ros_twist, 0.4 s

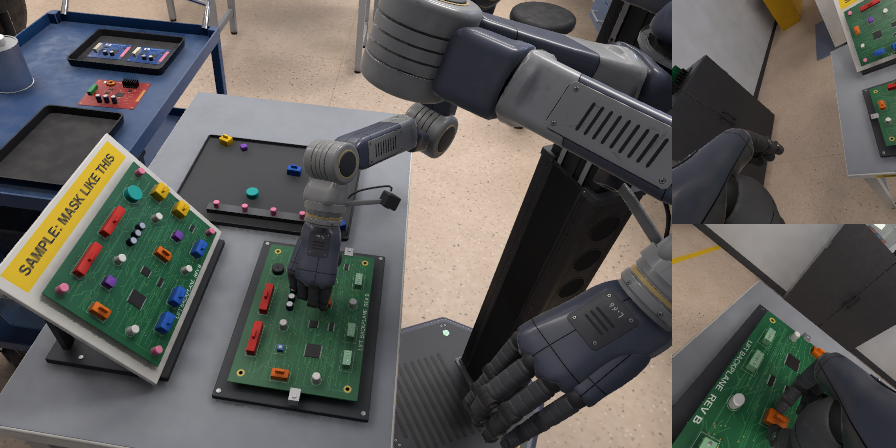R 414 39 42, 0 0 -100, 50 87 0, 5, tips 15 31 125, 16 58 126, 7 44 72, -10 40 65, -22 39 58. L 328 382 307, 0 0 -100, -100 0 0, 96, tips 15 12 123, 21 -106 124, 4 -106 125, -13 -107 122, -28 -104 102. Base. Camera 596 540 751, -26 -66 -70, -94 33 4

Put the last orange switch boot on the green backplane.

right_twist: {linear: {x: -0.001, y: -0.001, z: 0.007}, angular: {x: 0.00, y: 0.00, z: 0.00}}
right_gripper: {position: 0.010}
right_thumb: {thumb_x: 0.000, thumb_y: -0.014, thumb_z: 0.001}
right_index: {index_x: -0.002, index_y: 0.014, index_z: 0.001}
right_middle: {middle_x: 0.000, middle_y: 0.000, middle_z: 0.000}
right_ring: {ring_x: 0.000, ring_y: 0.000, ring_z: 0.000}
right_little: {little_x: 0.000, little_y: 0.000, little_z: 0.000}
left_twist: {linear: {x: 0.000, y: 0.000, z: 0.000}, angular: {x: 0.00, y: 0.00, z: 0.00}}
left_gripper: {position: 0.096}
left_thumb: {thumb_x: 0.000, thumb_y: 0.000, thumb_z: 0.000}
left_index: {index_x: 0.000, index_y: 0.000, index_z: 0.000}
left_middle: {middle_x: 0.000, middle_y: 0.000, middle_z: 0.000}
left_ring: {ring_x: 0.000, ring_y: 0.000, ring_z: 0.000}
left_little: {little_x: 0.000, little_y: 0.000, little_z: 0.000}
cmd_vel: {linear: {x: 0.000, y: 0.000}, angular: {z: 0.000}}
